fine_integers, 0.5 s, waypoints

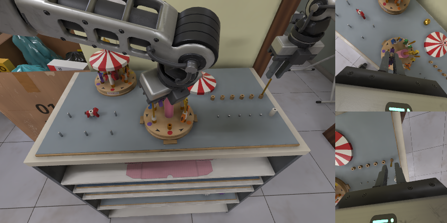R 554 -359 119, 17 0 -98, 2 -100 0, 21. L 418 11 153, 43 26 -86, 51 -86 0, 12. Base. Head -2 48. Camera 119 -2 431, 67 -2 -74, -3 -100 0
55411,-35907,11853,-31275,-299,-2733,2066,41848,1100,15305,-27993,-7743,-7575,1232,0,0,0,-270,8382

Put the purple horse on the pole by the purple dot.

55346,-35827,10777,-31275,-296,-2734,2067,42329,2072,15156,-27993,-7743,-7576,0,-5,-1,2,-293,8376
